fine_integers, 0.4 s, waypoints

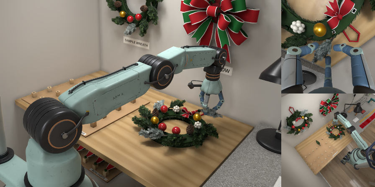R 703 -161 88, 3 -2 -100, 100 8 3, 41, tips 0 -37 146, 21 12 143, -21 13 144. Base. Camera -390 -549 690, 74 52 -43, 59 -81 3
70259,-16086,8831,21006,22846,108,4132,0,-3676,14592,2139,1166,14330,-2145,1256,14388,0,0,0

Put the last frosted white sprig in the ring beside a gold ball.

70498,-15850,7790,21000,22843,120,2598,0,-1555,13914,2312,-21,14116,-2159,-8,14046,-3,-34,0
